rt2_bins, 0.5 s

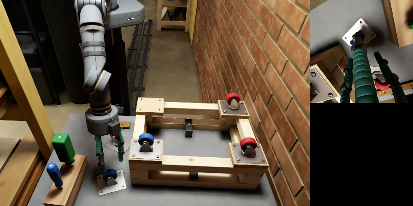R 729 -204 96, 22 -6 -97, -16 -99 3, 70. Base. Camera 1233 -269 775, -69 33 -65, 42 91 1

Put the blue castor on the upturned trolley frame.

0 134 128 128 126 122 130 116 128 128 128
